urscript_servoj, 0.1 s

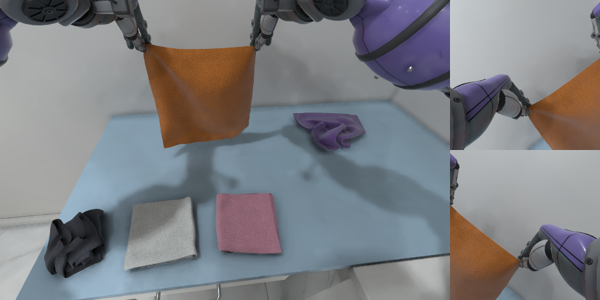R joints 111 45 -59 110 42 -72 52, 630 -123 1136, 47 10 -88, 87 14 48, 0, tips 14 41 125, 22 49 125, 5 49 126, -12 47 122. L joints 124 47 -76 110 45 -68 60, 628 120 1138, 47 -7 -88, -87 13 -48, 0, tips 12 -45 124, 23 -54 127, 3 -46 123, -13 -47 122. Torso joints 389. Base. Head -6 46. Camera 180 -8 1270, 69 -7 -72, -10 -100 0
servoj([1.9416, 0.7769, -1.0340, 1.9192, 0.7383, -1.2635, 0.9036]) # right
rq_move(255) # right
set_thumb([0.014, 0.041, 0.125]) # right
set_index([0.022, 0.049, 0.125]) # right
set_middle([0.005, 0.049, 0.126]) # right
set_ring([-0.012, 0.047, 0.122]) # right
servoj([2.1726, 0.8220, -1.3267, 1.9266, 0.7826, -1.1820, 1.0510]) # left
rq_move(255) # left
set_thumb([0.012, -0.045, 0.124]) # left
set_index([0.023, -0.054, 0.127]) # left
set_middle([0.003, -0.046, 0.123]) # left
set_ring([-0.013, -0.047, 0.122]) # left
set_torso([0.389])
set_base([0.000, 0.000, 0.0000])
set_head([-0.0982, 0.8008])

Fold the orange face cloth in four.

servoj([1.9514, 0.7408, -1.0437, 1.8380, 0.7238, -1.2473, 0.8694]) # right
rq_move(254) # right
set_thumb([0.019, 0.076, 0.107]) # right
set_index([0.018, 0.030, 0.116]) # right
set_middle([0.005, 0.037, 0.119]) # right
set_ring([-0.012, 0.048, 0.122]) # right
servoj([2.1649, 0.7871, -1.3278, 1.8472, 0.7774, -1.1507, 1.0205]) # left
set_thumb([0.019, -0.077, 0.108]) # left
set_index([0.018, -0.029, 0.116]) # left
set_middle([0.005, -0.041, 0.120]) # left
set_base([0.000, 0.000, 0.0001])
set_head([-0.0999, 0.8008])
